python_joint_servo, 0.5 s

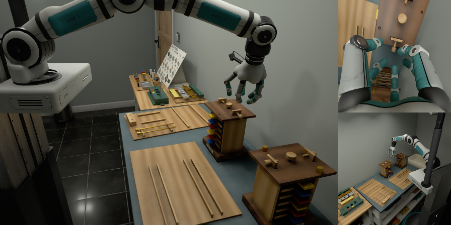R joints -1 60 51 18 72 17, 772 84 311, -3 28 -96, 92 -36 -14, 56, tips 0 -51 147, 23 -7 147, 17 23 146, -17 23 146, -23 -7 147. Torso joints 927. Base. Camera 520 -747 647, -3 90 -44, 100 3 -1
arm.servo_j([-0.015, 1.041, 0.886, 0.306, 1.255, 0.300])
arm.gripper.move(0.056)
arm.move_thumb(0.000, -0.051, 0.147)
arm.move_index(0.023, -0.007, 0.147)
arm.move_middle(0.017, 0.023, 0.146)
arm.move_ring(-0.017, 0.023, 0.146)
arm.move_little(-0.023, -0.007, 0.147)
torso.move(0.927)
base.move(0.000, 0.000, 0.000)

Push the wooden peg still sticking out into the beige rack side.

arm.servo_j([-0.085, 1.036, 0.930, 0.147, 1.186, -0.412])
arm.move_index(0.023, -0.008, 0.147)
arm.move_middle(0.017, 0.023, 0.147)
arm.move_ring(-0.016, 0.023, 0.146)
